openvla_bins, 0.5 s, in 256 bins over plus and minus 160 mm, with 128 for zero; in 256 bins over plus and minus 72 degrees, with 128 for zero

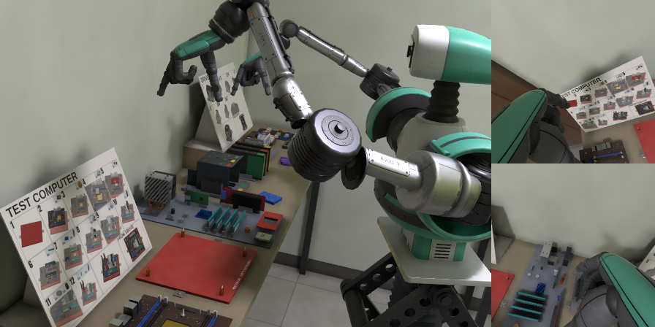R 14 -219 1543, -8 100 -4, -90 -5 44, 72, tips 15 -12 123, 15 106 124, 6 43 74, -10 40 66, -22 39 60. L -114 -143 1029, -9 93 35, 100 10 1, 72, tips 15 12 123, 15 -105 124, 6 -44 75, -10 -40 66, -21 -38 60. Base. Camera 1565, 10 -93 -35

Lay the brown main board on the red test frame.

91 202 62 117 124 119 189 128 128 128 128 128 128 128 128 128 128 128 128 128 128 128 128 128 128 128 128 128 191 128 128 128 128 128 128 128 128 128 128 128 128 128 128 128 128 128 128
